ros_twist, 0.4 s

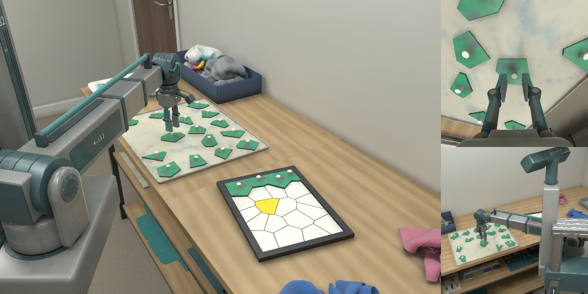R 234 666 56, 0 0 -100, -51 -86 0, 27. Base. Camera 452 -683 743, -3 87 -50, 100 2 -3

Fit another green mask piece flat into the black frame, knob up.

twist: {linear: {x: -0.001, y: 0.000, z: -0.007}, angular: {x: 0.00, y: 0.00, z: 0.00}}
gripper: {position: 0.027}
cmd_vel: {linear: {x: 0.000, y: 0.000}, angular: {z: 0.000}}
